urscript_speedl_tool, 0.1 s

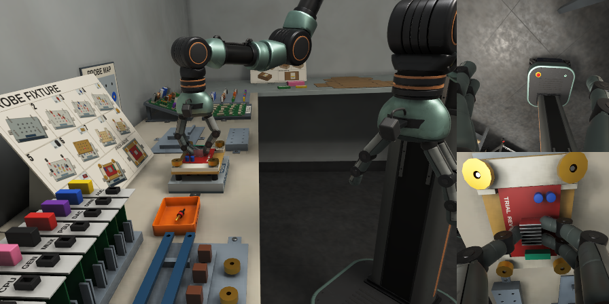R -90 265 755, -1 100 2, -100 -1 9, 19, tips 0 -20 145, 12 16 146, -12 16 146. L 249 234 423, 0 100 0, -61 0 79, 126, tips 0 75 145, 12 -74 147, -12 -74 147. Base. Camera 348, -2 35 94, 100 5 0

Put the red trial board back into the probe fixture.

speedl(in_tool([-0.004, -0.004, -0.028, 0.00, 0.00, 0.00]), a=5) # right
rq_move(247) # right
set_thumb([0.000, 0.000, 0.000]) # right
set_index([0.000, 0.000, 0.000]) # right
set_middle([0.000, 0.000, 0.000]) # right
speedl(in_tool([0.000, 0.000, 0.000, 0.00, 0.00, 0.00]), a=5) # left
rq_move(0) # left
set_thumb([0.000, 0.000, 0.000]) # left
set_index([0.000, 0.000, 0.000]) # left
set_middle([0.000, 0.000, 0.000]) # left
set_base([0.000, 0.000, 0.00])
